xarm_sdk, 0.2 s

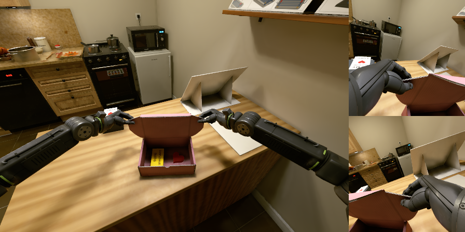R 607 -151 1027, 17 83 -53, 98 -20 0, 0, tips 12 33 104, 19 43 105, 4 44 106, -8 33 49, -18 33 44. L 615 148 1028, 13 -84 -53, -99 -15 0, 0, tips 13 -34 104, 20 -44 105, 5 -45 106, -9 -33 49, -18 -34 44. Base. Head -4 39. Camera 140 -6 1437, 77 -5 -63, -7 -100 0
right.set_servo_cartesian([607.4, -151.2, 1027.0, -179.8, -58.0, 78.4])
right.set_gripper_position(0)
right.move_thumb(12.1, 32.8, 103.8)
right.move_index(19.3, 42.8, 104.6)
right.move_middle(3.8, 43.5, 105.6)
right.move_ring(-8.0, 33.5, 49.2)
right.move_little(-17.7, 33.4, 44.2)
left.set_servo_cartesian([615.0, 147.5, 1027.6, -179.5, -57.9, -81.9])
left.set_gripper_position(0)
left.move_thumb(12.6, -33.9, 104.2)
left.move_index(20.4, -43.8, 104.6)
left.move_middle(5.1, -44.6, 105.6)
left.move_ring(-8.6, -33.5, 48.9)
left.move_little(-17.9, -33.7, 43.9)
base.move(0.0, 0.0, 0.0)
head.move(-3.8, 39.0)

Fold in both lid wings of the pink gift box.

right.set_servo_cartesian([607.2, -151.6, 1026.9, -179.7, -58.0, 78.3])
right.move_thumb(14.7, 52.2, 95.1)
right.move_index(17.5, 35.0, 101.2)
right.move_middle(4.4, 31.6, 98.7)
right.move_ring(-8.0, 34.4, 47.5)
right.move_little(-17.7, 34.4, 43.5)
left.set_servo_cartesian([615.3, 148.5, 1028.8, -179.6, -57.9, -81.8])
left.move_thumb(15.5, -55.6, 94.5)
left.move_index(17.9, -35.3, 100.9)
left.move_middle(4.2, -32.4, 99.1)
left.move_ring(-8.4, -34.5, 48.2)
left.move_little(-17.6, -33.7, 43.8)
base.move(0.0, 0.1, 0.0)
